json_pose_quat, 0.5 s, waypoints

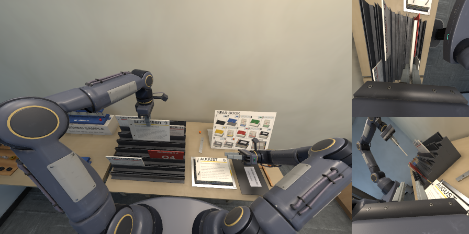R 381 -268 987, 2 100 -5, 72 -6 -70, 28. L 445 161 1157, -13 1 -99, -99 0 13, 5. Base. Camera 55 3 1594, 71 4 -70, 5 -100 0
{"right": {"position": [0.381, -0.268, 0.987], "rotation": [0.630, -0.672, -0.274, -0.275], "gripper": 0.028}, "left": {"position": [0.445, 0.161, 1.157], "rotation": [0.046, 0.705, -0.706, -0.050], "gripper": 0.005}, "base": [0.000, 0.000, 0.000]}

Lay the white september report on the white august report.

{"right": {"position": [0.387, -0.214, 1.056], "rotation": [0.583, -0.582, -0.398, -0.402]}, "left": {"position": [0.418, 0.013, 1.131], "rotation": [0.099, 0.699, -0.701, -0.100], "gripper": 0.000}}
